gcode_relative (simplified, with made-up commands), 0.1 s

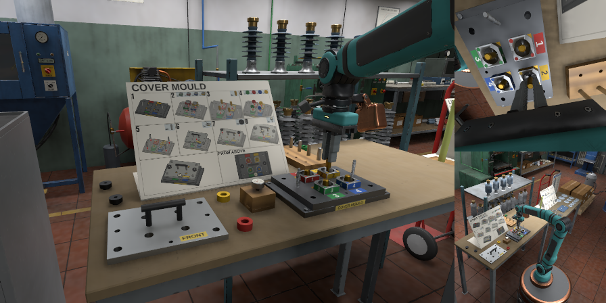R 468 -219 84, 0 0 -100, 97 -26 0, 13. Base. Camera 81 434 315, 75 -60 -30, -62 -78 1

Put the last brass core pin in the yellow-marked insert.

G91 G1 X0.0 Y0.0 Z0.0 A0.0 B0.0 C0.0 S0.0
